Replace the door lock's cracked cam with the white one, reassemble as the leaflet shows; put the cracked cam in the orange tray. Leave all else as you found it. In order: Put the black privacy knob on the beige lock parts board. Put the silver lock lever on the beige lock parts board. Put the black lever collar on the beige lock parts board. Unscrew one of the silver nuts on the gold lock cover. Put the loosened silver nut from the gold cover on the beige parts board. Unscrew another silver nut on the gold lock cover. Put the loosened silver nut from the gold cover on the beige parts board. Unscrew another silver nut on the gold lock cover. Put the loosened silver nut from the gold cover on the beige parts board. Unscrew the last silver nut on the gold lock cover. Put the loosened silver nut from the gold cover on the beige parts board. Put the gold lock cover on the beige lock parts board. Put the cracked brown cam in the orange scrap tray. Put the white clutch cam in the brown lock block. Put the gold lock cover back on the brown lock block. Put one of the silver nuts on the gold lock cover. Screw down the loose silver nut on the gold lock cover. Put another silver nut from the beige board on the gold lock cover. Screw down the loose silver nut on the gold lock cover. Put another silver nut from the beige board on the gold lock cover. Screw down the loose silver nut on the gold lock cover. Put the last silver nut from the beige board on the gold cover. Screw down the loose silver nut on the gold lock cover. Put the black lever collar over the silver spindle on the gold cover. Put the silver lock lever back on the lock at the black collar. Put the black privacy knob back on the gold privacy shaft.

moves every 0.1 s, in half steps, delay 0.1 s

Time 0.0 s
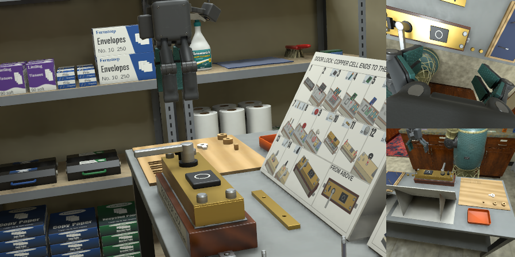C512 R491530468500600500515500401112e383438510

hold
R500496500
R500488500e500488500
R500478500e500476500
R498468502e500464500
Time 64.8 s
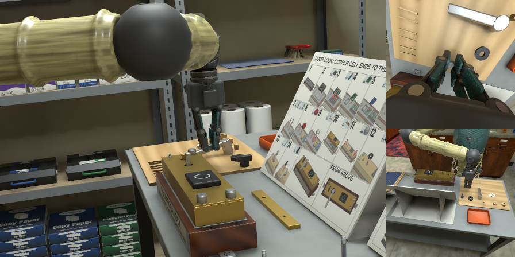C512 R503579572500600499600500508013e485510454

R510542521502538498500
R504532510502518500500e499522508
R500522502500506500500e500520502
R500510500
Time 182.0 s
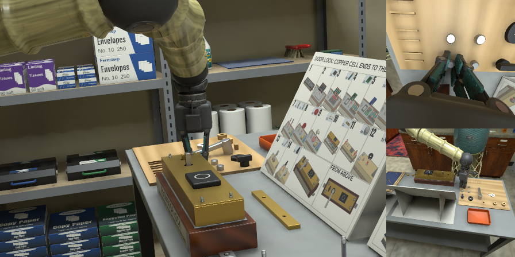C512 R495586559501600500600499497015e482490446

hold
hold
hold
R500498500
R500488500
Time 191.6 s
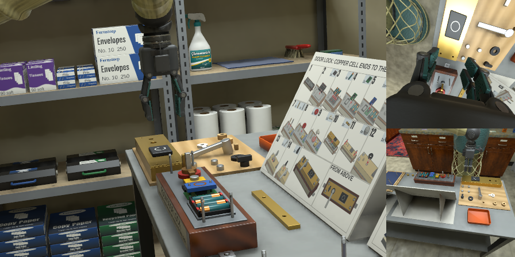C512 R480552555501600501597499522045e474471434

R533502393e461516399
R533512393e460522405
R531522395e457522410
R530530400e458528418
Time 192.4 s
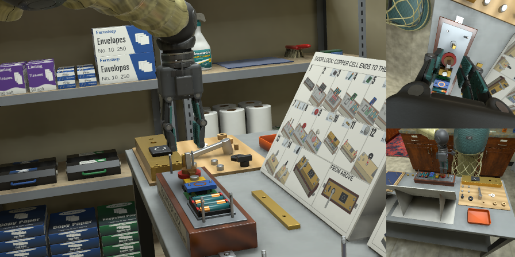C512 R492563514500600501598499522043e458482401

R500516498
hold
hold
hold
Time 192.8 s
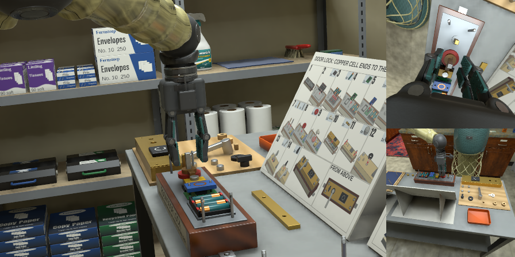C512 R492566513501600500598499522043e458482401

hold
R498510500
R498520500
R500524500e504516501
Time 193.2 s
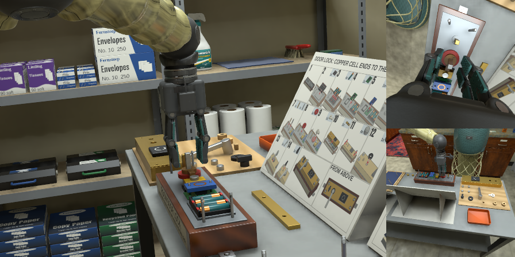C512 R492568513501600500598499522043e459483401

R500522500
R500514500
hold
hold
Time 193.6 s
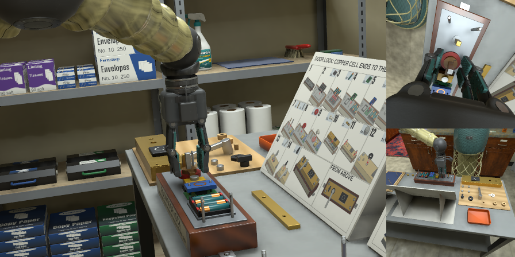C512 R492571513501600500598499522043e459485401

R498498502500500500460
R498500502500500500460
R500500500500500500460
R500500500
hold
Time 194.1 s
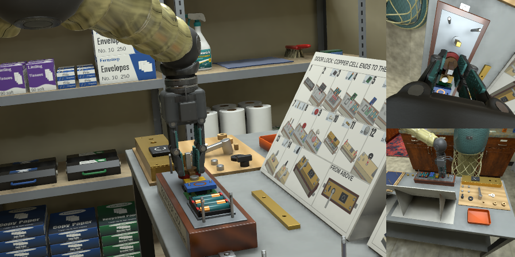C512 R492571513501600500598499522027e459485401

hold
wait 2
R500494500
R500486500
R500474502
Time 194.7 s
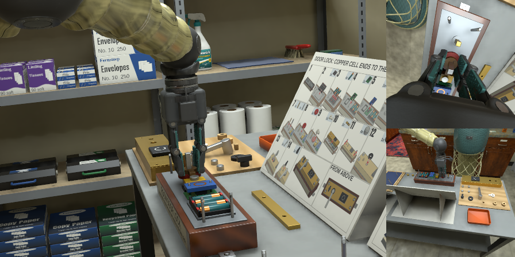C512 R492570513501600500598499522027e459484401

R498464502
R498448502e494484499
R500436502e491480495
R502428502e490468500
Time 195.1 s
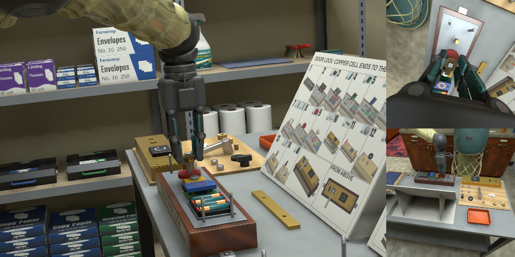C512 R492561513501600500598499522027e457480400

R505426507498496500500e495466505
R517434528498486500500e510472527
R531448550500476500500e526476548
R544466568500468500500e539484566
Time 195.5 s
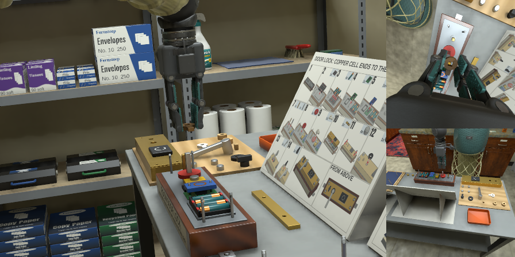C512 R494546517501600500596499529027e459474405

R549476575500462500500e545490574
R549488577500460500500e543494576
R552496579502460500500e541500576
R552500579502460498500e539506577
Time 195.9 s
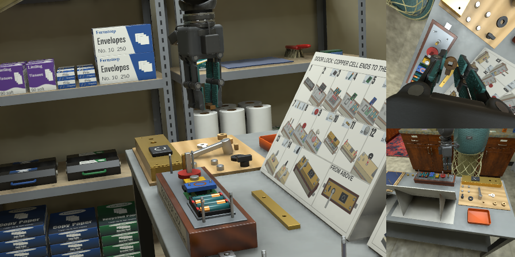C512 R505542533500600499584501555027e469472422

R552502579502460498500e537510579
R552508579500460498500e536514581
R552512579502460498500e534516582
R552514579502460498500e530516580
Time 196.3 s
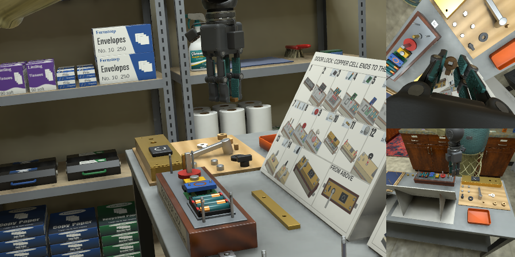C512 R516543550500600499564501577027e477475440

R551516577502460498500e528522583
R551518577502462498500e524522583
R551520577502462498500e522526586
R549522577502460498500e518526584
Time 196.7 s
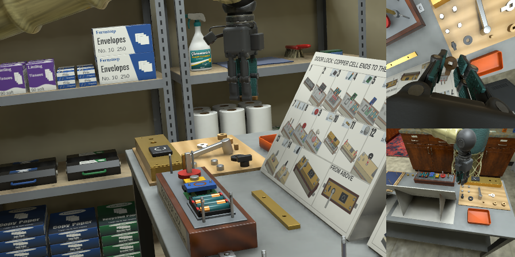C512 R529546569499600500535500594027e483480458

R549528575502460498500e516530586
R549528575501462496500e512530587
R549532573499462496500e509534590
R548538571499464496500
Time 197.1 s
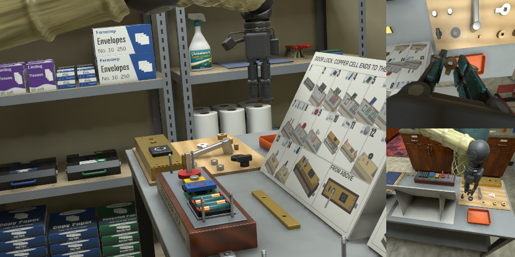C512 R538551583500600500510500599027e486487478

R548544569502464498500
R545550565502466498500
R540560558502470498500e495548580
R527568540501480496500e497548553
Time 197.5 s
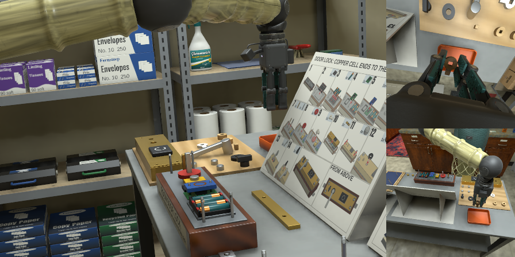C512 R548561597499600500484500599027e485495498

R516570522499488496500e497546531
R507556505
R502538500
R500518500502500500500
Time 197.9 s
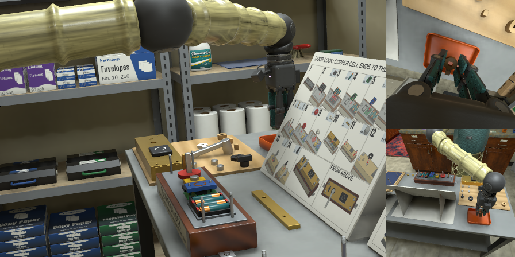C512 R551574602501600499476501597027e485503502

hold
hold
hold
R500500500
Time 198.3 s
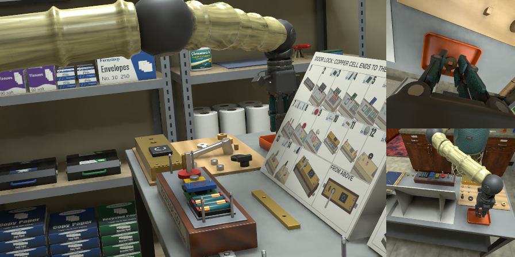C512 R551576602501600500476500597027e485503502

R500500498
hold
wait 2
R500508500
R500518500
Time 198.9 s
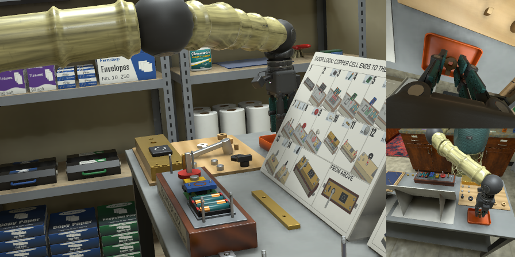C512 R551576601501600500476500597027e485503502

R500530502
R500538502
R500540500
R500534498
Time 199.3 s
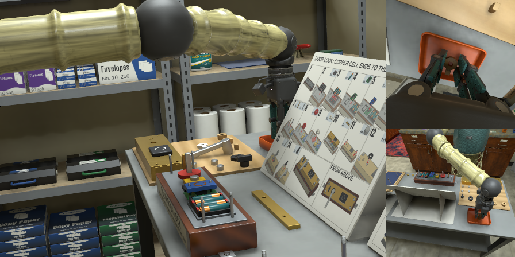C512 R551583602500600500476500597027e485507503

R500522500e502516500
R498512500e500512498
R498504500e500504498
Re500504498
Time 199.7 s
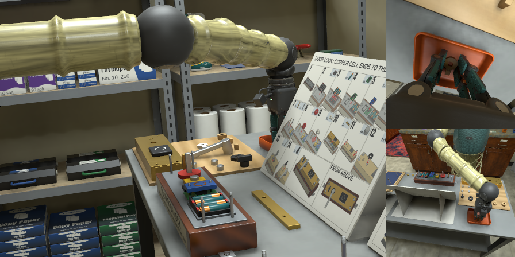C512 R551587601501600500476500597027e485509503

hold
hold
R500502500500502500515
R500502500500502500510
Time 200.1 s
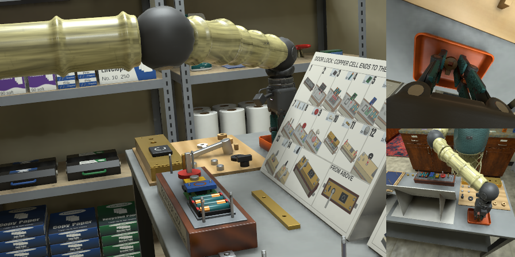C512 R551587601501600500477500597031e485509503

hold
hold
hold
hold
